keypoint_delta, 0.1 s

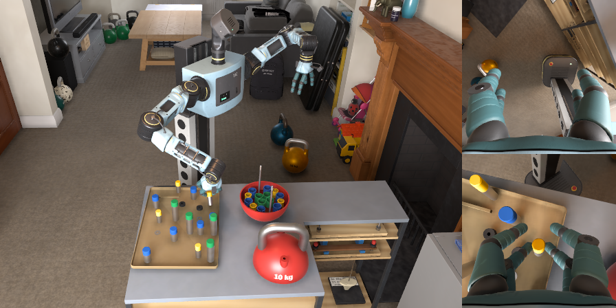R -77 1082 1327, -15 86 50, 96 0 30, 33, tips 19 -25 131, 19 25 131, -19 16 133, -19 -17 133. L 368 802 1796, 0 100 0, -61 0 -79, 112, tips 19 66 131, 19 -66 131, -19 -66 131, -19 66 131. Base. Camera 1158, 1 56 83, 100 -2 0

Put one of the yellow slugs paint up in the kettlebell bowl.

R499519481499451567511451555t500500500i500500500m500486495r500512496 L500500500 B500500500
